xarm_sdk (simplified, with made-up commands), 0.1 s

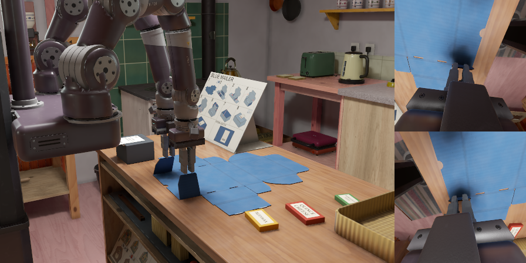R 361 -73 82, 1 1 -100, 100 -6 1, 12. L 375 86 82, 1 0 -100, -100 6 -1, 13. Base. Camera -184 -1110 516, 47 84 -26, 87 -49 -1
right.set_servo_cartesian([360.8, -73.5, 81.7, 179.7, -0.3, 86.6])
right.set_gripper_position(112)
left.set_servo_cartesian([375.2, 86.0, 82.3, -179.6, 0.1, -93.4])
left.set_gripper_position(119)
base.move(0.0, 0.0, 0.0)

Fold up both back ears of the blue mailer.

right.set_servo_cartesian([385.2, -98.8, 101.0, 180.0, -0.2, 86.6])
left.set_servo_cartesian([402.4, 108.0, 100.8, -180.0, 0.2, -93.4])
base.move(-0.1, 0.0, 0.0)
